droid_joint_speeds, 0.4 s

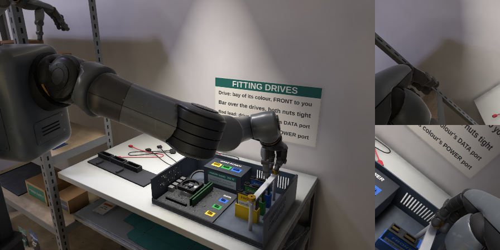R joints -25 74 5 96 60 -38 24, 451 -621 147, 0 0 -100, 95 -31 0, 40, tips 17 19 124, 26 75 125, 6 75 125, -13 41 67. L joints 55 70 -6 136 72 -101 50, 486 187 591, 26 0 -97, -95 20 -26, 96, tips 17 13 122, 29 -106 123, 6 -107 125, -18 -107 121. Torso joints 743. Base. Camera -485 -655 636, 89 30 -34, 31 -95 -3

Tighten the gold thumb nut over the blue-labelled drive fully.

[0.66, 0.05, -0.34, -0.53, 0.86, -0.12, -1.22, 0.58, 0.000, 0.000, 0.000, 0.000, 0.000, 0.000, 0.000, 0.000, 0.000, 0.000, 0.000, 0.000, -0.01, 0.00, 0.01, 0.00, 0.00, 0.00, 0.00, 0.00, 0.000, 0.000, 0.000, 0.000, 0.000, 0.000, 0.000, 0.000, 0.000, 0.000, 0.000, 0.000, 0.000, 0.000, 0.000, 0.000]
